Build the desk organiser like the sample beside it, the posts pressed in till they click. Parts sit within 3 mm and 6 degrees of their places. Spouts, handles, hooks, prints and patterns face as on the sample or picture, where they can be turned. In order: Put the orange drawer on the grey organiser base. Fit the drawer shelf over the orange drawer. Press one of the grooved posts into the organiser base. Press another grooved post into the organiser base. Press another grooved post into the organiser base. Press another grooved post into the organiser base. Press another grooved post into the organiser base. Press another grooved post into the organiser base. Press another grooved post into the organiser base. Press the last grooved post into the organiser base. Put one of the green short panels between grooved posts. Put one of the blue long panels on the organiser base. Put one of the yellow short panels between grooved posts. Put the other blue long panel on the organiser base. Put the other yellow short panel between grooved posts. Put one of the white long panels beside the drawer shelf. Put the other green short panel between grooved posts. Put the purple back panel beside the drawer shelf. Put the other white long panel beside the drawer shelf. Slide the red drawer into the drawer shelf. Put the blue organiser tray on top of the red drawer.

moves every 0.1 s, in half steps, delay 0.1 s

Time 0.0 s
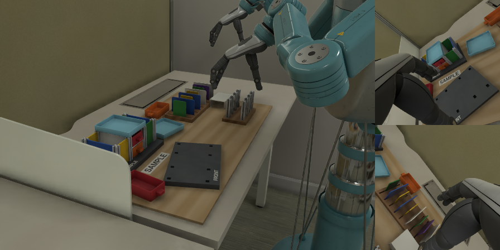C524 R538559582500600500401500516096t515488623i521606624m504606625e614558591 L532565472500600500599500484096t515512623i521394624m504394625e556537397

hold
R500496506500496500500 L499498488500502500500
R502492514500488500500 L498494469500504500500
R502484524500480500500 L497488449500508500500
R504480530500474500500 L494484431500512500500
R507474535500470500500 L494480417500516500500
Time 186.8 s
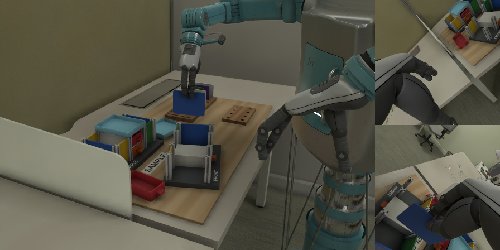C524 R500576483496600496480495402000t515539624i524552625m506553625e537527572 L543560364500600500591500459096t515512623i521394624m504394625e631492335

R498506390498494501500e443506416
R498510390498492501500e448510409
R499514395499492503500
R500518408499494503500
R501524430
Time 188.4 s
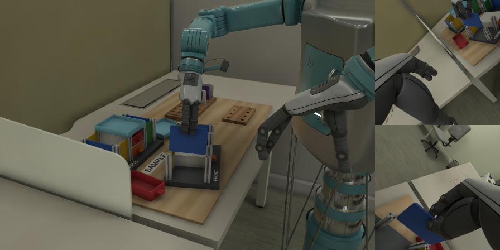C524 R501585443492600495489494401000t515539624i524552625m506553625e520533539 L543560364500600500591500459096t515512623i521394624m504394625e631492335

R500504500
R500506500
R500506500
R500506500
R504506499
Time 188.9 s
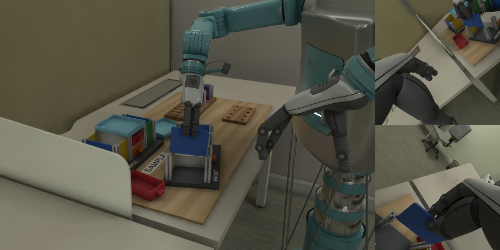C524 R501587443491599495490494401000t515539624i524552625m506553625e520534540 L543560364500600500591500459096t515512623i521394624m504394625e631492335

R507504500
R506502501t501516494i498491497m500493496
R503504501499500498500
R500508500
R496510501499500496500
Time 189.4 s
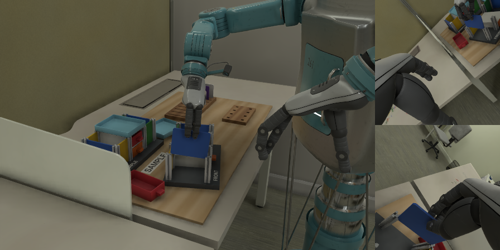C524 R502588443491599495490494401000t515539624i524552626m506553625e521535540 L543560364500600500591500459096t515512623i521394624m504394625e631492335

R496508501
hold
hold
R500502500
R497510499499500496500
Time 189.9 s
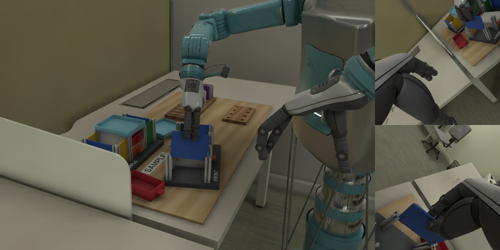C524 R501589443493600495490494401000t515539624i524552626m506553625e521536540 L543560364500600500591500459096t515512623i521394624m504394625e631492335

R494520499500500493500
R493528500
R496534501499500496500
R498540501499500498500e504514495
R500546500
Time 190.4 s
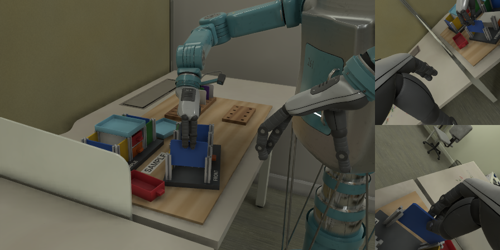C524 R501597443498600494489494401000t515539624i524552626m506553625e522540538 L543560364500600500591500459096t515512623i521394624m504394625e631492335

R500542500
R500536500
R500526500
R500518500i497491496m499494497
hold
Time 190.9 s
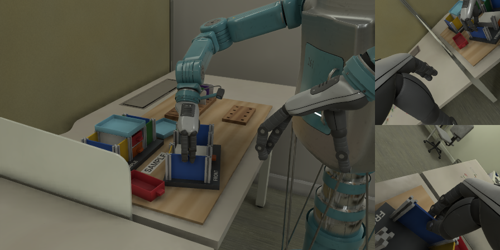C524 R500605443497600494489494401000t515539624i524552626m506553625e523543537 L543560364500600500591500459096t515512623i521394624m504394625e631492335

hold
Rt501512496i498493497m500495498
R500502500t501504499i499498499m500498499
Rt500499500i500501500m500501500
Rt500499500i500501500
Rt500498500i500502500m500502500
Rt500498500i500502500m500503500
Rt500495500i500507500m500506500
hold
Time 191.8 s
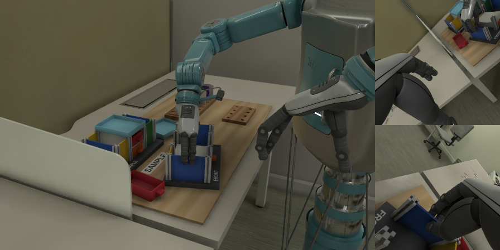C524 R500606443497600494489494401004t514536624i524554625m506555625e523544537 L543560364500600500591500459096t515512623i521394624m504394625e631492335

Rt501498500
hold
R500496500m500501500
R500480500
R501462504
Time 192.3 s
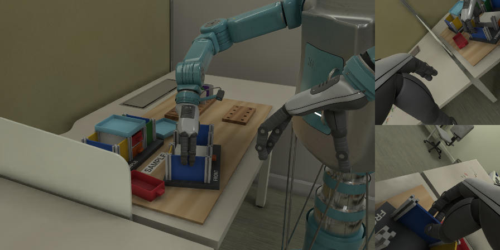C524 R500606443497600494489494401013t515533624i524561626m506560625e523544537 L543560364500600500591500459096t515512623i521394624m504394625e631492335

R501452526500502500500
R501454555502504499500
R502462581500506500500
R504474599499506498500e530474591
R505484608499506498500
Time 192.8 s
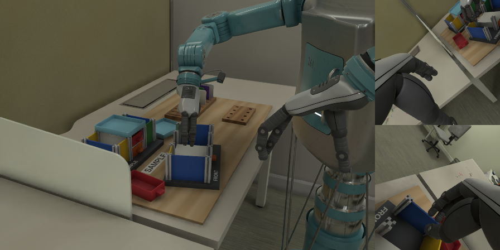C524 R501595453497600494487494401013t515533624i524561626m506561625e524538548 L543560364500600500591500459096t515512623i521394624m504394625e631492335

R504490609502506499500
R504494609502506499500
R504494609501506497500
R504496609501506497500
R504496609502506499500
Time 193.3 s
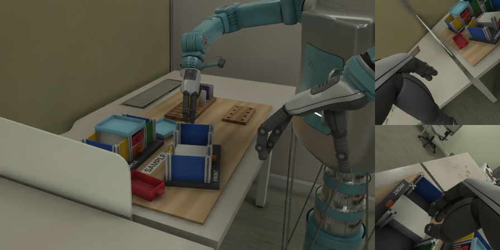C524 R502592482497600494481494402013t515533624i524561626m506561625e538533571 L543560364500600500591500459096t515512623i521394624m504394625e631492335

R505498608502506499500e568476560
R504500609500506500500e566472552
R504500609500508500500e569480545
R504500609502508499500e567482539
R504502609501506497500
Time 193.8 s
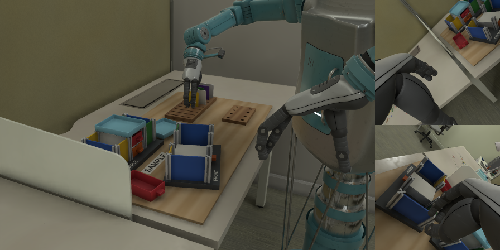C524 R503591513497600494474494404013t515533624i524561626m506561625e560527589 L543560364500600500591500459096t515512623i521394624m504394625e631492335

R504502609501506497500
R504502609500506500500
R504504609500506500500
R504506609502506499500
R502506610502506499500
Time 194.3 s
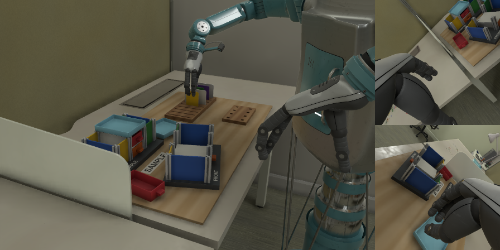C524 R504592539498600494469494405013t515533624i524561626m506561625e571523593 L543560364500600500591500459096t515512623i521394624m504394625e631492335

R504508609502508499500
R504510609502508499500
R505516608502506499500
R503518604500506500500
R503524590
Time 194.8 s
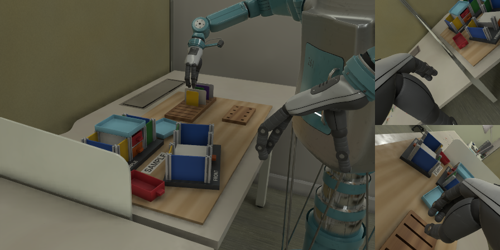C524 R505594568498600495463494407013t515533624i524561626m506561625e577521595 L543560364500600500591500459096t515512623i521394624m504394625e631492335

R502526571502504499500
R501528545
R501526523
R501516509
hold
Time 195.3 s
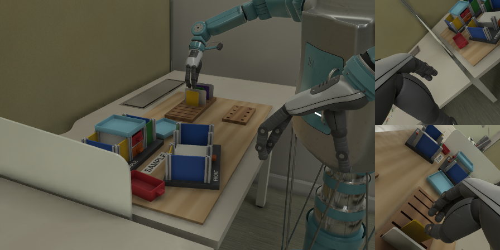C524 R506601585498600495461495408013t515533624i524561626m506561625e574524594 L543560364500600500591500459096t515512623i521394624m504394625e631492335

hold
hold
hold
R497508499501502502500
R494518499
R494526499
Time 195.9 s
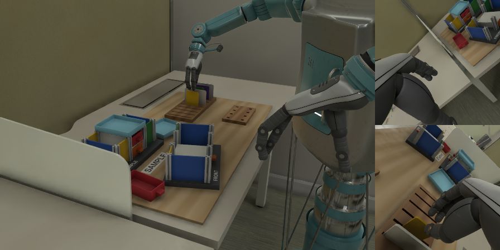C524 R505602585498600496460495408013t515533624i524561626m506561625e574524594 L543560364500600500591500459096t515512623i521394624m504394625e631492335

R498528501
R500524500
R500518500
hold
hold
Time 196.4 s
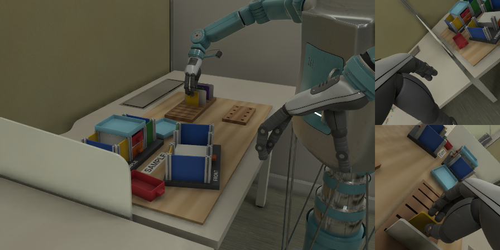C524 R505608585498600495460495408013t515533624i524561626m506561625e571527593 L543560364500600500591500459096t515512623i521394624m504394625e631492335

hold
Rt500502500i500497500m500498500
Rt500505500i500495500m500496500
Ri500494500m500496500
Rt500504500i500494500m500496500
Rt500504500i500494500m500496500
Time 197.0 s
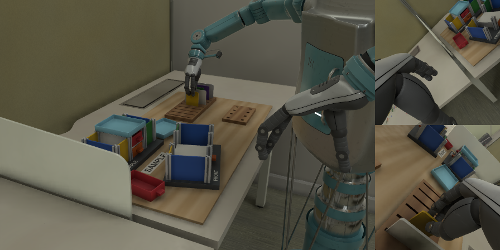C524 R505608585498600496460495409005t515537624i524556626m506557625e571527593 L543560364500600500591500459096t515512623i521394624m504394625e631492335

Rt500504500m500496500
Rt500499500i500499499m500495500
Rt500504498i499496498m500499499
Rt501511496i498493498m500497498
Rt502518494i498491497m500496497
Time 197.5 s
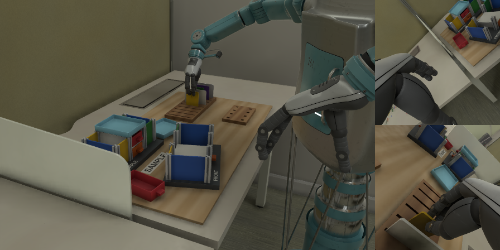C524 R505608585498600496460495409001t515537624i524552626m506553625e571527593 L543560364500600500591500459096t515512623i521394624m504394625e631492335

Rt502518493i497490496m499494496
Rm499493497
hold
Rt502517494
hold
R500498500
R500480500
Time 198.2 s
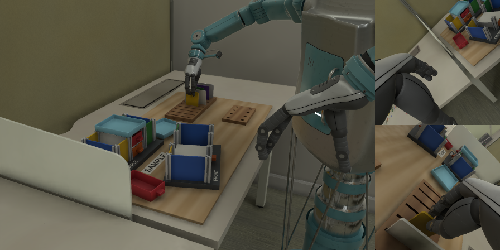C524 R505608585498600496460495409000t515539624i524552626m506553625e571527593 L543560364500600500591500459096t515512623i521394624m504394625e631492335

R501458497
R499434488498502501500
R498420475498506501500
R494418451500514500500
R491424429500520500500
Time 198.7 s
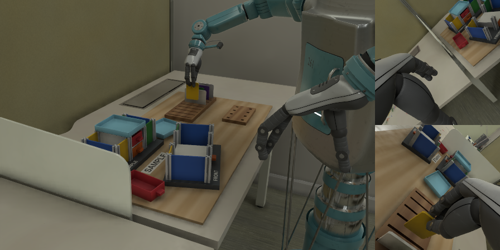C524 R505594581497600495457495410000t515539624i524552626m506553625e579520595 L543560364500600500591500459096t515512623i521394624m504394625e631492335

R490436410500524500500
R491448402499526503500e527490504 Le500500500
R491460395499528503500
R492468389498530501500
R496478387500530500500
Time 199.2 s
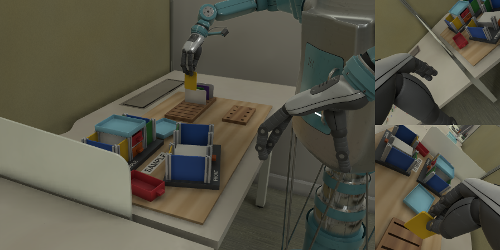C524 R502580559495600498440495420000t515539624i524552626m506553625e584516596 L543560364500600500591500459096t515512623i521394624m504394625e631492335

R497484386500530500500
R500488386500530500500
R501492388501532502500
R501494388499532503500
R503496387499532503500
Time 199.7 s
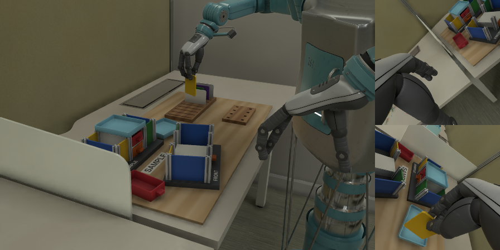C524 R502576530494600501421496439000t515539624i524552626m506553625e575520595 L543560364500600500591500459096t515512623i521394624m504394625e631492335

R506498387501532502500
R507498386501534502500e378546431
R510498387501532502500e374546407
R513500387501532502500e378544387
R516504388501532502500e389544368
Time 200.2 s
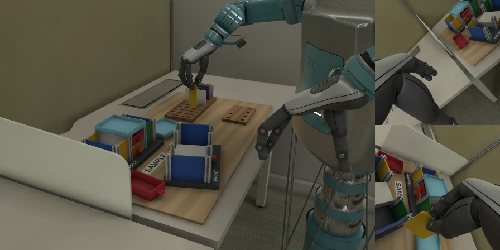C524 R504575497493600504406495467000t515539624i524552626m506553625e539534573 L543560364500600500591500459096t515512623i521394624m504394625e631492335

R516502388501532502500e405538352
R520504387502530499500e422528343
R525508387502530499500e437502340
R526510388503530501500e451476342
R526512393503528501500e469462347
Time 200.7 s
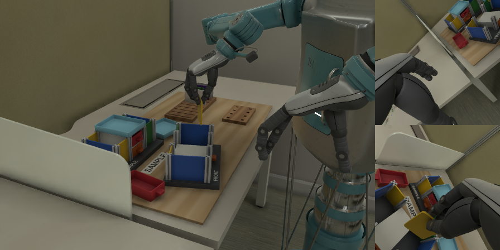C524 R508576470494600506400495492000t515539624i524552626m506553625e522539541 L543560364500600500591500459096t515512623i521394624m504394625e631492335

R524518407502524499500e486464372
R520522426500520500500e498470400
R511526456500512500500e500476440
R507526481e501482473
R502516496e500488493
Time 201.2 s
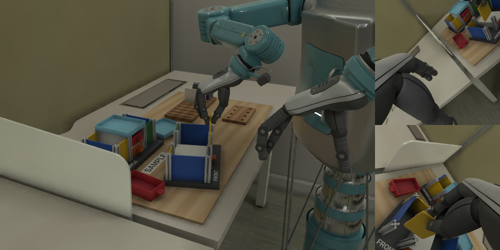C524 R514582449495599510401494512000t515539624i524552626m506553625e518530510 L543561364500600500591500459096t515512623i521394624m504394625e631492335

hold
hold
hold
hold
R499504498501502502500
R496510498504504502500e502496484
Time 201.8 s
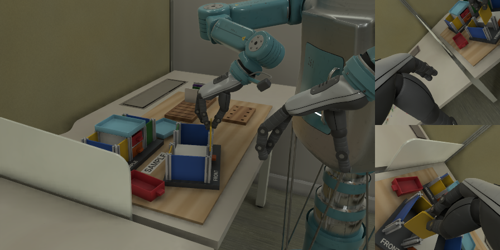C524 R514584448496599509401494512000t515539624i524552626m506553625e518529510 L543560364500600500591500459096t515512623i521394624m504394625e631492335

R496512498507506503500e500492483
R499508498e500488486
R500504500e500486493
R500504500e499486496
R500506500e499486496
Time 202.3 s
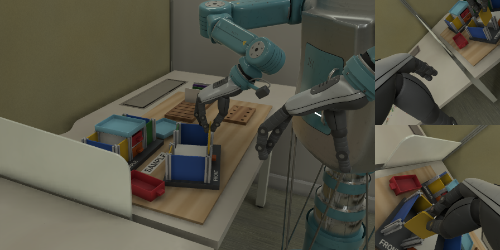C524 R513586448494599513401492515000t515539624i524552626m506553625e518527506 L543560364500600500591500459096t515512623i521394624m504394625e631492335

R500506500e499486496
R499506498e499488496
R499504496e502494492
R500502493
R499502496
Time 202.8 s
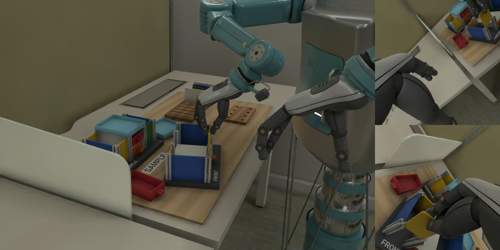C524 R513587448494599513401492515000t515539624i524552626m506553625e518524505 L543560364500600500591500459096t515512623i521394624m504394625e631492335

R499506498498500501500
R499510503496500501500
R501510504493500500500t501517494i498491497m500493496
R502506503
hold
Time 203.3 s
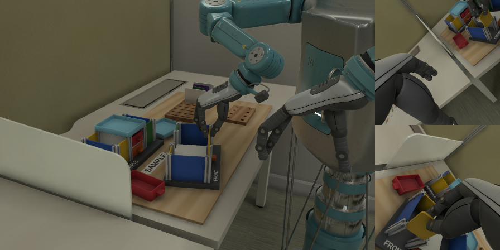C524 R513589448494599509401493515000t515539624i524552626m506553625e518526506 L543560364500600500591500459096t515512623i521394624m504394625e631492335

R500500500
hold
hold
R501508504496500501500
R501518512489498502500
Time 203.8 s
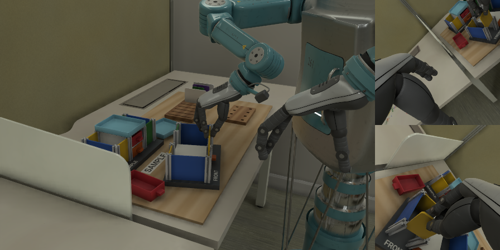C524 R513589448494599509401493515000t515539624i524552626m507553625e518526506 L543560364500600500591500459096t515512623i521394624m504394625e631492335

R501528512489498502500
R501532509493500500500
R501540504
R500544500498500501500e503520498
R500544500
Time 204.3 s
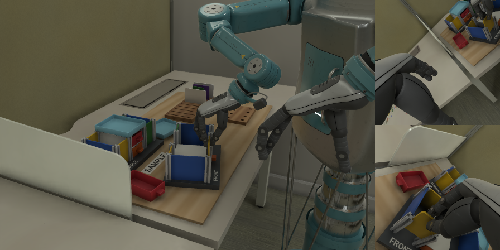C524 R513598450493600503401493515000t515539624i524552626m507553625e518530511 L543560364500600500591500459096t515512623i521394624m504394625e631492335

R500536500
R500528500
R498520501
R498510501t502517493
hold
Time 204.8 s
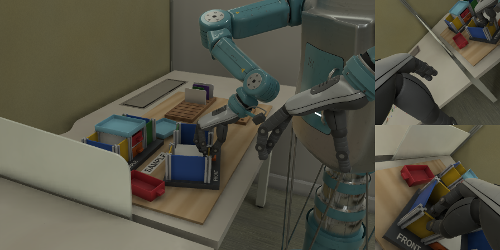C524 R514605450492600502401492515000t515539624i524552626m507553625e519535510 L543560364500600500591500459096t515512623i521394624m504394625e631492335

R500504500
hold
R500500500
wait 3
Rt503516494
Rt501508497i499496498m499497498
Rt499500500i500501500m500501500
Rt500499500
Rt500499500i500502500m500502500
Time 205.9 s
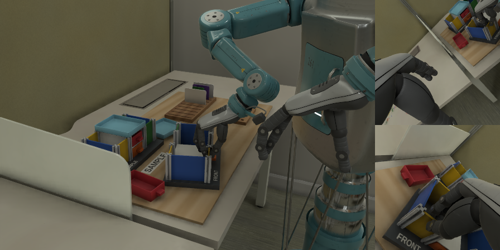C524 R514605450493600502401492515001t515538624i525553626m506555625e519535510 L543560364500600500591500459096t515512623i521394624m504394625e631492335

Rt500498500i500502500m500502500
Rt500497500i500503500m500503500
Rt500494500i499508500m500505500
Rt500496500i499507499
Rt500499500i500504499
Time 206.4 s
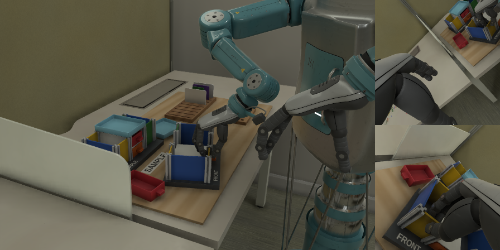C524 R513605450493600502401492515012t515532624i524560626m506560625e519535510 L543560364500600500591500459096t515512623i521394624m504394625e631492335

hold
R500488500
R500470500
R495456518500496500500
R490452543500490500500
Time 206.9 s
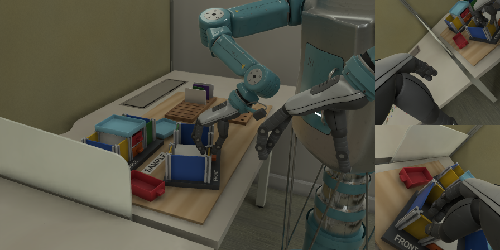C524 R514601450493600502401492515013t515533624i524561625m506561625e519534510 L543560364500600500591500459096t515512623i521394624m504394625e631492335

R482460570500482500500e487452588
R478472592500476500500e496448616
R477482605502472499500e510452636
R480486610502470499500e528458645
R483492611501470497500e547464647
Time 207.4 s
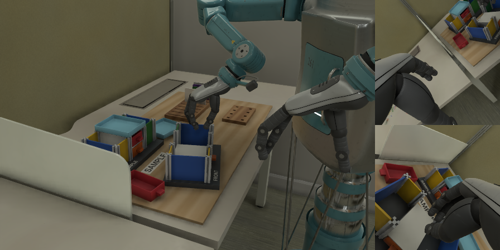C524 R509593472492600501400492495013t515533624i524561625m506561625e518522535 L543560364500600500591500459096t515512623i521394624m504394625e631492335

R485494609499472498500e564466645
R485494609500472500500e584478641
R488494610500472500500e608496642
R490498610499472498500e628510631
R491500612502472499500e633514608
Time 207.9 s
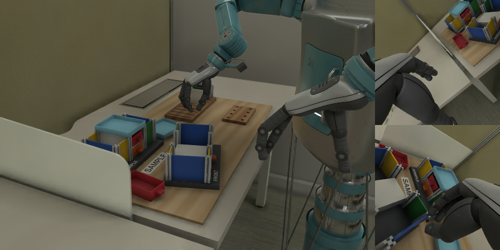C524 R505591500493600498405493469013t515533624i524561625m506561625e537516573 L543560364500600500591500459096t515512623i521394624m504394625e631492335

R491500612502470499500e634518583
R493500611502470499500e628516563
R496500609500472500500
R498500603500472500500
R497502599500472500500
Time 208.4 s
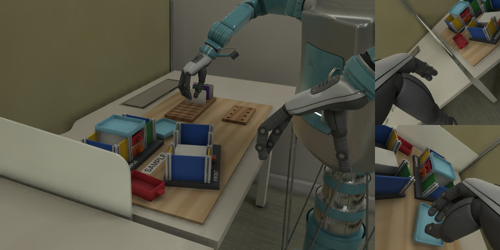C524 R504591532495600497418494444013t515533624i524561625m506561625e575520594 L543560364500600500591500459096t515512623i521394624m504394625e631492335

R499502598500474500500
R502504600502472499500
R506506605502470499500
R507506606500470500500
R510508607500470500500
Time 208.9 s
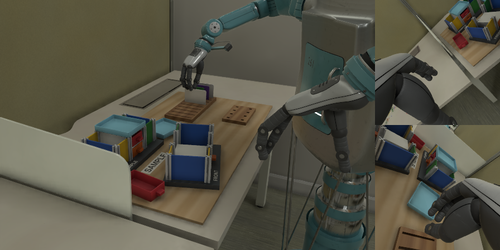C524 R504592559496600496434494425013t515533624i524561625m506561625e585521596 L543560364500600500591500459096t515512623i521394624m504394625e631492335

R510510607500470500500
R513514608502470499500
R512520603502470499500
R512524589501476502500
R508526569501482502500
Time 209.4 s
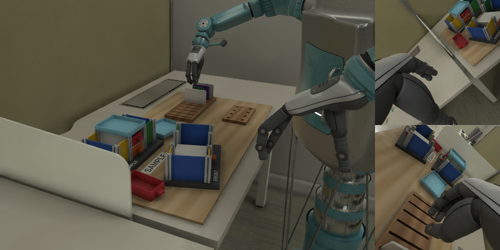C524 R507596584497600494453494412013t515533624i524561625m506561625e581521596 L543560364500600500591500459096t515512623i521394624m504394625e631492335

R506528544503488501500
R503526522
R501516509502498499500
hold
hold
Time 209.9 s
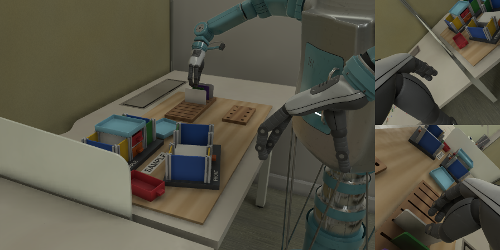C524 R508601592497600495460494408013t515533624i524561625m506561625e573521594 L543560364500600500591500459096t515512623i521394624m504394625e631492335

hold
R500508500
R502516499
R502524499
R500528500e485514496
R498524501e488514496
